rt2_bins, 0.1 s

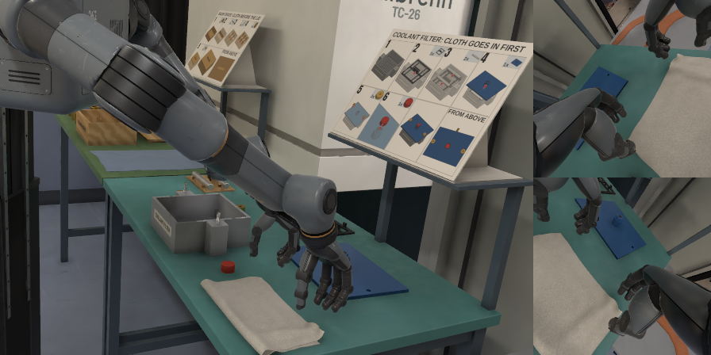R 582 -114 871, -14 -19 -97, 62 75 -23, 45, tips 17 16 123, 26 77 125, 6 77 125, -15 77 121. L 480 60 872, -22 -4 -97, -96 -17 22, 45, tips 17 -16 124, 26 -78 125, 6 -77 124, -15 -77 121. Base. Camera 557 -1060 1366, -8 96 -28, 99 12 10

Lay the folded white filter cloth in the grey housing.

0 120 125 133 131 125 117 136 128 128 128 128 128 128 128 128 128 128 128 128 130 125 133 128 124 114 138 128 128 128 128 128 128 128 128 128 128 128 128 128 128 128
